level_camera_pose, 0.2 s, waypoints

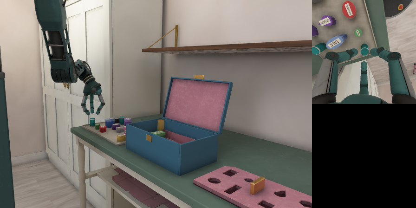R -329 261 1249, 0 100 -1, -98 1 18, 37, tips 0 -27 152, 23 13 152, -23 13 152. Base. Camera 349, 0 17 99, 100 -2 0
R418565562500600499402501518037t500500500i500500500m500500500 B500500500

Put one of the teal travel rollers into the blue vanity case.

R417570563500600499402500517037
